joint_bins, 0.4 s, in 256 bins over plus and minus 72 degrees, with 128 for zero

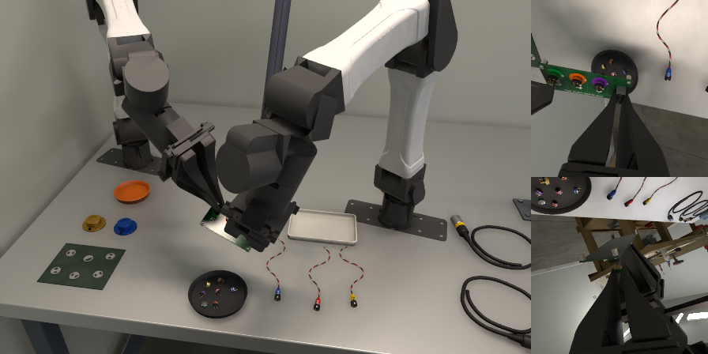R joints 43 -2 116 13 65 -1, 317 35 152, 25 80 -55, -87 43 24, 7. L joints 26 8 100 58 75 27, 324 97 116, 10 -34 -94, 3 94 -34, 8. Camera 798 284 563, -78 -28 -56, -34 94 1

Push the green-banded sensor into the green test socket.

128 128 128 128 127 124 13 128 128 128 128 128 128 0
